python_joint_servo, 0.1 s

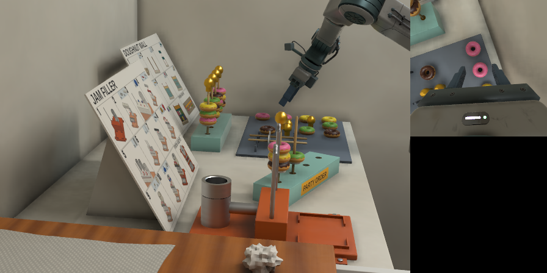R joints -9 59 -75 116 100 58 94, 480 -364 79, 44 -24 -87, -47 -88 1, 62. Torso joints 521. Base. Camera 923 1522 485, -9 -96 -27, -100 9 2
arm.servo_j([-0.153, 1.031, -1.308, 2.029, 1.742, 1.013, 1.636])
arm.gripper.move(0.062)
torso.move(0.521)
base.move(0.000, 0.000, 0.000)

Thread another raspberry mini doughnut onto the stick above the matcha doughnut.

arm.servo_j([-0.134, 1.055, -1.282, 2.026, 1.778, 1.007, 1.621])
